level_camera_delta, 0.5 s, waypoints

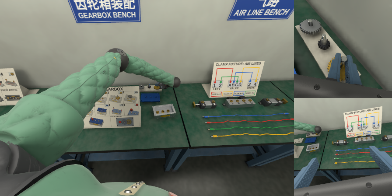R 653 218 106, -17 50 85, 98 -1 20, 110. L 89 711 828, -61 57 56, 68 1 73, 11. Base. Head 16 47. Camera 1591, 0 74 68, 100 1 0

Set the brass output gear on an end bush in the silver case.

R500500500500500500500 L503458491500501500489 B500500500 E500500
